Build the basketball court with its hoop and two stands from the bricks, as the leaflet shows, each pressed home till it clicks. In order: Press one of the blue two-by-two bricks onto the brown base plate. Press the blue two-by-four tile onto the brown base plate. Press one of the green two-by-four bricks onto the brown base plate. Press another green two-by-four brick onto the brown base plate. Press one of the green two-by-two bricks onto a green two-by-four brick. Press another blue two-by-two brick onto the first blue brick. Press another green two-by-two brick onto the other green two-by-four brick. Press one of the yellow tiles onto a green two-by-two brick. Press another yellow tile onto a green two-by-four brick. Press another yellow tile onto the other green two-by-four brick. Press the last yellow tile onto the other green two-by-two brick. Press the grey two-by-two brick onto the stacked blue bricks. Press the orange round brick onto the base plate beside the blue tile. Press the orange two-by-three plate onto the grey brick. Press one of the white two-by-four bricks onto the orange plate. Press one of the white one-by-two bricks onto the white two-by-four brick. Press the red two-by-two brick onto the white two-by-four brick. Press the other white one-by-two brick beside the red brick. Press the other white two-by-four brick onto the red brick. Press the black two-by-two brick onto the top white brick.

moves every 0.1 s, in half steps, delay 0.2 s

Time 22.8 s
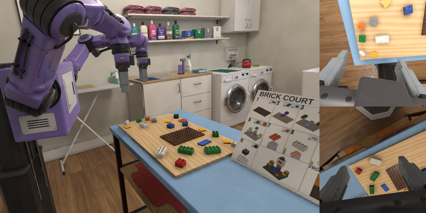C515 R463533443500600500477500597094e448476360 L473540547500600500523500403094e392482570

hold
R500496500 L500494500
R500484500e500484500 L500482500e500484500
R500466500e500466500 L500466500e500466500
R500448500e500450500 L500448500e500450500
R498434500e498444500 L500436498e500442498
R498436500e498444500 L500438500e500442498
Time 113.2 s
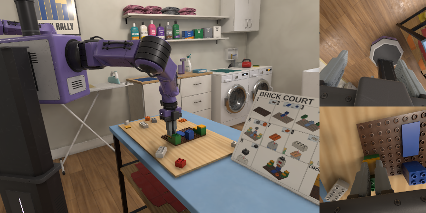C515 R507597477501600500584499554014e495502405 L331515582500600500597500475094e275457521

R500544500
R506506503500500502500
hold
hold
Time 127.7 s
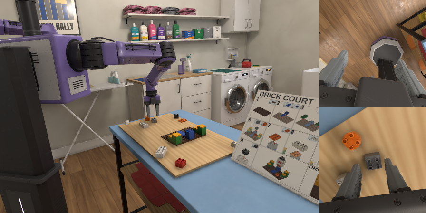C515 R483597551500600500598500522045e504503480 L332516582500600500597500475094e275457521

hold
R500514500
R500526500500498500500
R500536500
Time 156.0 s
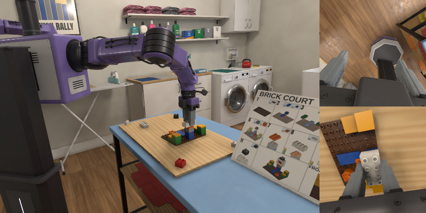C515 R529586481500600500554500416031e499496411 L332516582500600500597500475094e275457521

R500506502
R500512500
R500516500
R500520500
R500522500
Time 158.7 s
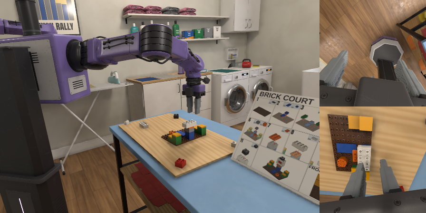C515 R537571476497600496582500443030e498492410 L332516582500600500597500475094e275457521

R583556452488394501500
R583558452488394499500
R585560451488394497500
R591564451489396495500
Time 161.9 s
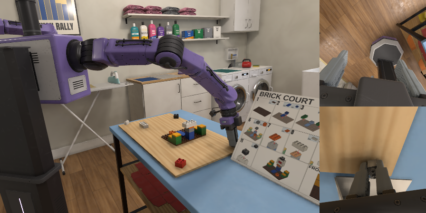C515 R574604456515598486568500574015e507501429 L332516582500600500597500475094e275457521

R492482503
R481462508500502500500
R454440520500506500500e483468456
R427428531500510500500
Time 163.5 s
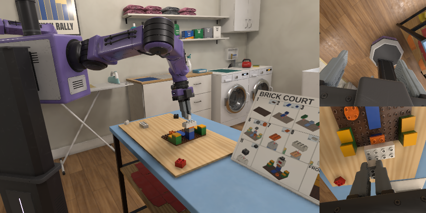C515 R524577478511598483584500555015e499489413 L332516582500600500597500475094e275456521

hold
hold
hold
hold
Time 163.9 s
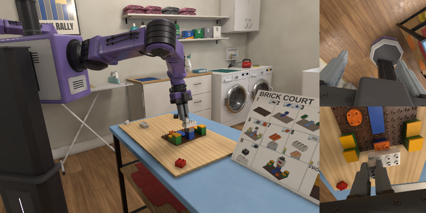C515 R523579478511598483584500554015e500490414 L332516582500600500597500475094e275456521

R498506502
R498512502500498500500
R500512500
R502506498
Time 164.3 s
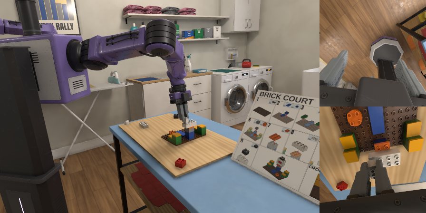C515 R523580479511598483584500554015e500490414 L332516582500600500597500475094e275456521

R502504500
R502504502
R500504502
R498504500
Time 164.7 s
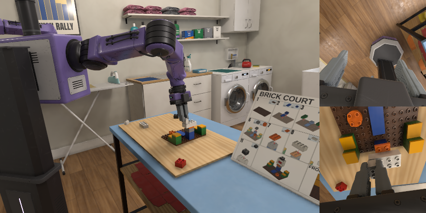C515 R523580479512598483584500555015e500490414 L332516582500600500597500475094e275456521

R500508500
R500514498
R500520498
R502522498
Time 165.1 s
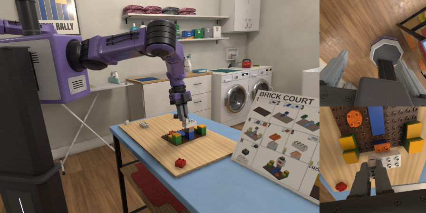C515 R523580479512598483584499555015e500490414 L332516582500600500597500475094e275456521

R502518500
R502512500
R502510500
hold
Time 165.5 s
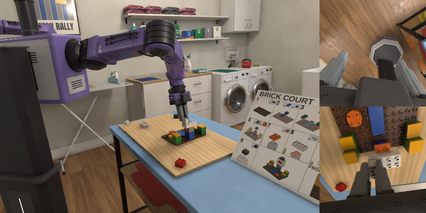C515 R523580479512598483584499555015e501491415 L331516582500600500597500475094e275456521

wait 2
R502506500
R502502500
R504502500
hold
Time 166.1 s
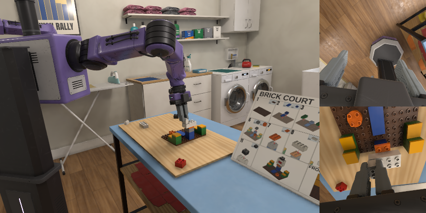C515 R523580479512598483584499555015e500491414 L332516582500600500597500475094e275457521

hold
R502504498
hold
hold
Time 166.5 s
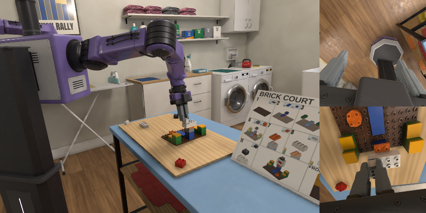C515 R523580479512598483584500555015e500491414 L332516582500600500597500475094e275456521

hold
R502504498
hold
R502504496
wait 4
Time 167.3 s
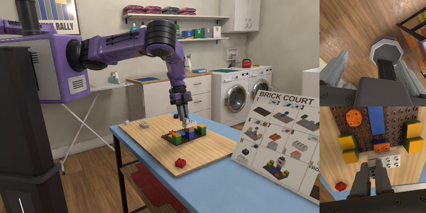C515 R523581478512598483584500555015e500490414 L332516582500600500597500475094e275456521

R502506500
R502510500
R504516500
R504516500
R502508500
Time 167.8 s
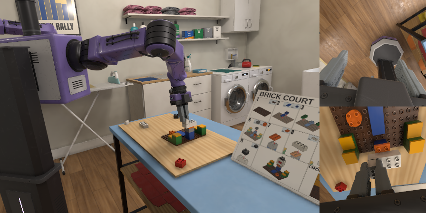C515 R523582478511598483584500555015e500491415 L332516582500600500597500475094e275456521

R500504500
R500502500
hold
hold
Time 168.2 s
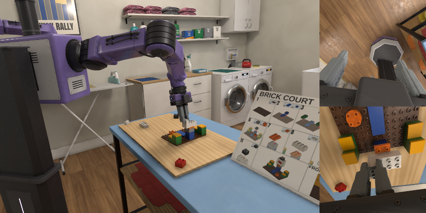C515 R523582478512598483584500555015e500491414 L332516582500600500597500475094e275457521

hold
R500502500500500500511
hold
hold
hold
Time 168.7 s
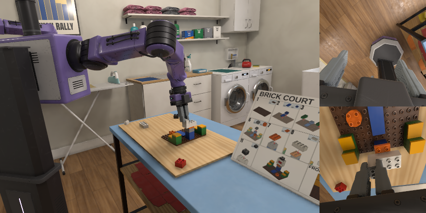C515 R523582478511598483584500555025e500491414 L332516582500600500597500475094e275456521

R500488498
R500466498
R496444480500510502500e478474468
R488428451502526504500
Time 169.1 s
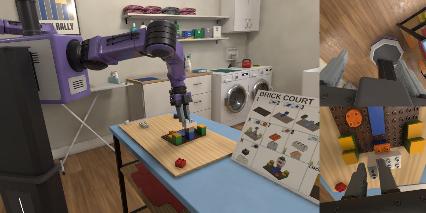C515 R523580478512598483584500555026e500490414 L332516582500600500597500475094e275456521

R482448414506546503500
R474490388511564505500
R471534373515580504520
R470562371515590504500
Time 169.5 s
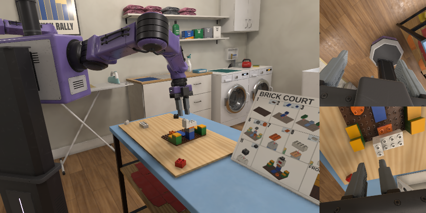C515 R521571467506599484594500535026e491485402 L332516583500600500597500475094e275457521

R470572371516594500500
R471574375516594498500e399514432
R471576377514588498500e423478459
R471576381512580497500e456442489
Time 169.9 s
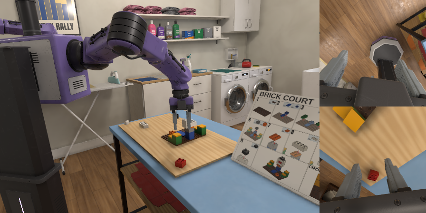C515 R516583445499600493598500482046e474488388 L332516582500600500597500475094e275457521

R477570396509562495500e487436510
R487558425505542495500e506456513
R494542454504522498500e514480512
R497524478
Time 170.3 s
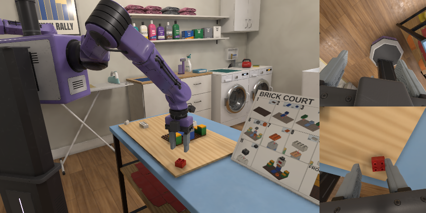C515 R512595427499600500583500445046e469480387 L332515582500600500597500475094e275457521

hold
hold
hold
hold
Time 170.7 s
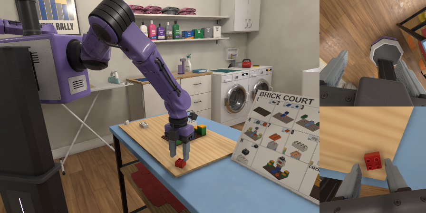C515 R511598424500600500581500441046e470479388 L332516582500600500597500475094e275456521

hold
hold
R502512502e517498510
R504524502e533500520
R504534502500498500500e539502523
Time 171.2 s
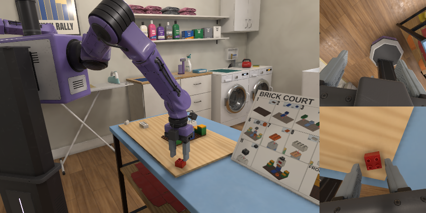C515 R511598424500600500581500441046e471479389 L332516582500600500597500475094e275456521

R502534502e535506520
R500526500e526502515
R500516500e522498515
R500506500
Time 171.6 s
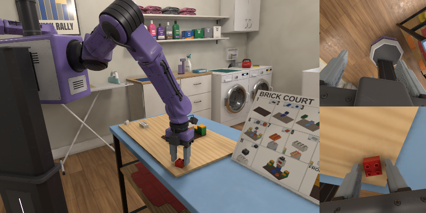C515 R512604424500600500582500442046e477479392 L332515582500600500597500475094e275456521

R500500500500500500460
R500498500500500500460
R500500500500500500460
R500500500500500500490
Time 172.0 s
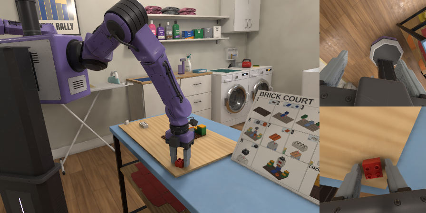C515 R512604424500600500582500442031e478479393 L332516582500600500597500475094e275457521

R500496502500500500490
R503476508500502500490
R506452519
R513422545500506500500
R521402570500510500500
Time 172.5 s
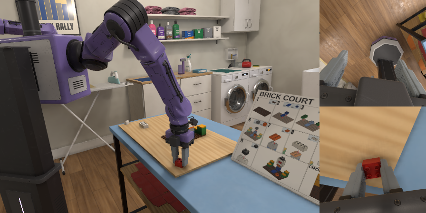C515 R512602425500600500581500442031e477477393 L332516582500600500597500475094e275457521

R527390593500514500500
R531388605500516500500
R534390613500518500500e515476522
R534390613500520500500e526484529
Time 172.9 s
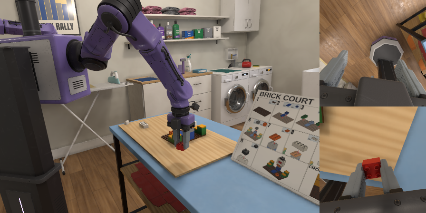C515 R516586436500600500578500437031e475471394 L332516582500600500597500475094e275457521

R534390615500522502500e532488530
R534390615500522502500e538494534
R534394619502522502500e545500541
R534408619502520500500e554506548
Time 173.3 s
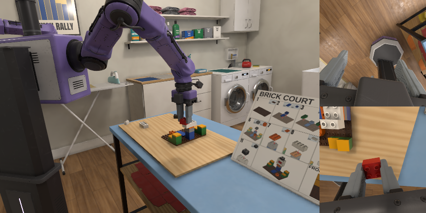C515 R522567455500600499570500428031e480468399 L332516582500600500597500475094e275457521

R533470609502520500500e567524556
R529542593500518500500e576540561
R520604564500516500500e572554560
R513632539502514500500e559556551
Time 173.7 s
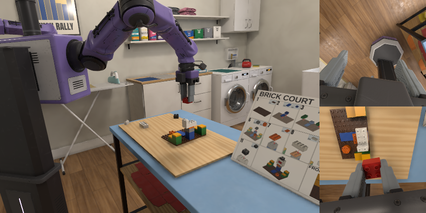C515 R528555474500600500561500420031e490471408 L332516582500600500597500475094e275457521

R504620518
R501592506
R498552502500502498500
R498524500
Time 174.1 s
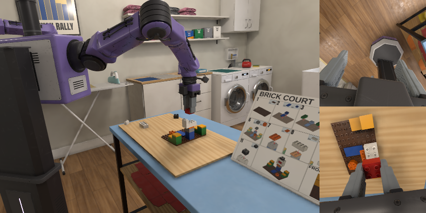C515 R530575481499600500555501416031e499479416 L333516582500600500597500475094e275457521

hold
hold
hold
R500506498
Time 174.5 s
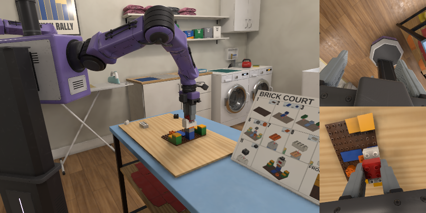C515 R530580481500600500554500416031e499481417 L332516582500600500597500475094e275457521

R498510498500498500500
R496510498
R496506498
R498504496
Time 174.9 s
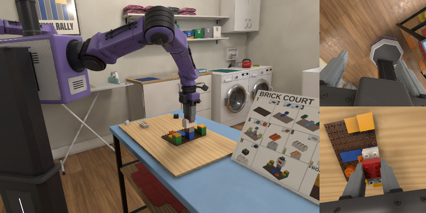C515 R529581481500600500555500416031e500481417 L332516582500600500597500475094e275457521

R499504494
R500502498
R500504500
R500508502
